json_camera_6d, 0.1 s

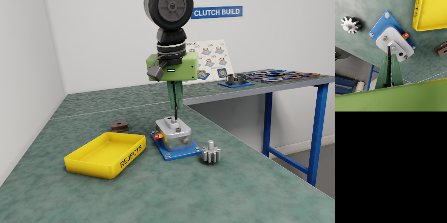R 25 -5 564, 11 86 50, -97 -1 23, 5. Base. Camera 260, -8 -95 -29
{"arm": {"position": [0.025, -0.005, 0.564], "rotation": [-0.209, 0.507, -0.837, -0.972, -0.014, 0.234], "gripper": 0.005}, "base": [0.000, 0.000, 0.000]}

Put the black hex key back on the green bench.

{"arm": {"position": [0.021, -0.023, 0.600], "rotation": [-0.497, 0.409, -0.765, -0.862, -0.130, 0.491], "gripper": 0.000}, "base": [0.000, 0.000, 0.000]}
